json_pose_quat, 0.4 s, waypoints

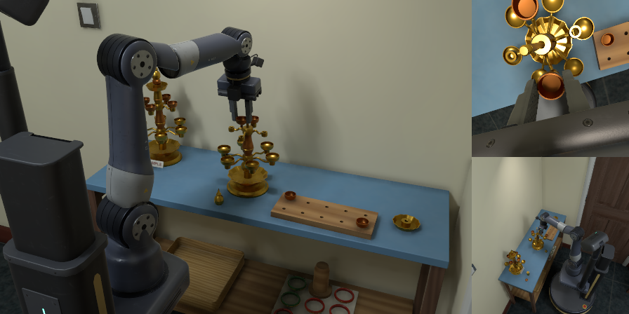R 463 -133 257, 17 -1 -98, -6 -100 0, 33. Base. Camera -704 -574 774, 83 33 -46, 36 -93 -1
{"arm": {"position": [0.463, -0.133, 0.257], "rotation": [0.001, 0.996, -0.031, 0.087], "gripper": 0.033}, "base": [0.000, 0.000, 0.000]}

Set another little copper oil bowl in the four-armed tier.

{"arm": {"position": [0.460, -0.134, 0.239], "rotation": [0.003, 0.996, -0.038, 0.085], "gripper": 0.000}}
